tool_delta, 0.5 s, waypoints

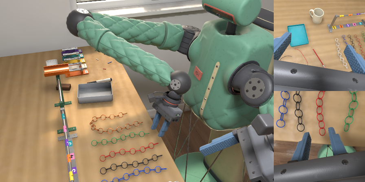R 83 731 770, -33 92 -21, -54 0 84, 37. L 137 415 320, -78 62 8, 11 1 99, 110. Camera 817, 0 58 82, 100 0 0

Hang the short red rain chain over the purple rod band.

R468503562502500497500 L500500500500500500500
